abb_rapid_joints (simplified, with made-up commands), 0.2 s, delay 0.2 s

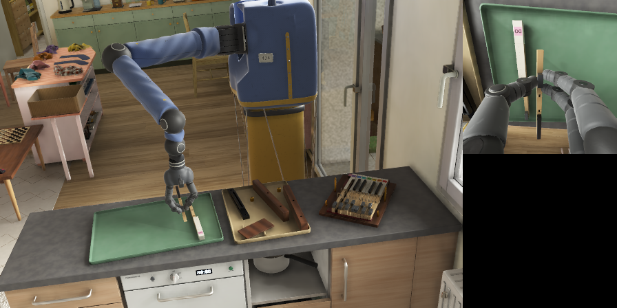R joints 102 54 -121 97 -68 3 -146, 760 -456 96, 1 -2 -100, 15 -99 2, 4, tips 0 -13 176, 15 13 177, -15 13 178. Torso joints 856. Base. Camera 2379 -223 1131, -89 -1 -45, 3 100 -8
MoveAbsJ [102.2,53.7,-121.5,97.5,-68.1,2.5,-146.1], v10, fine, tool0;
g_MoveTo 3.9;
Set_thumb [0.0,-13.3,175.7];
Set_index [15.2,13.2,177.3];
Set_middle [-15.2,13.1,178.3];
Set_torso [855.6];
Set_base [0.0,0.0,0.0];

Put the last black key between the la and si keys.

MoveAbsJ [104.1,54.1,-120.7,98.3,-70.4,3.6,-145.9], v150, fine, tool0;
g_MoveTo 0.0;
Set_thumb [0.0,14.0,161.5];
Set_index [15.2,-7.2,167.9];
Set_middle [-15.2,-10.7,167.4];
